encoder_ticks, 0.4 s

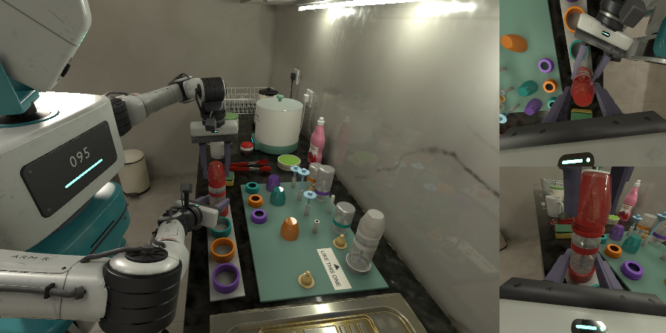R joints 83 -7 -122 100 -18 -32 -70, 323 293 57, 20 91 -37, 98 -22 -1, 54. L joints 93 73 -76 132 -78 102 -12, 322 292 166, 0 1 -100, -95 -32 0, 56. Torso joints 384. Base. Camera 498 -359 589, -9 85 -51, 99 12 3
2995,1973,662,3191,1838,1681,1256,54,3111,2883,1178,3545,1158,3210,1913,56,384,0,0,2048

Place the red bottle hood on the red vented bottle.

2996,1971,661,3191,1844,1678,1256,44,3109,2883,1177,3545,1157,3210,1928,70,384,0,0,2048
